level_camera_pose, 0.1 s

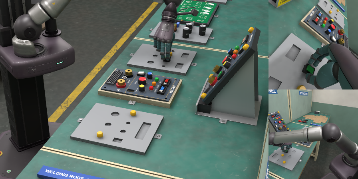R 140 832 1676, 0 100 0, -32 0 -95, 24, tips 15 28 124, 24 66 125, 7 68 125, -10 41 66, -21 39 59. Base. Camera 870, 0 51 86, 100 0 0
R535708669500600500468500405024t500500500i500500500m500500500r500500500l500500500 B500500500

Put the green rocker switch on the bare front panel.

R535710669500600500468500405017t500503500i500496500m500496500l500500501
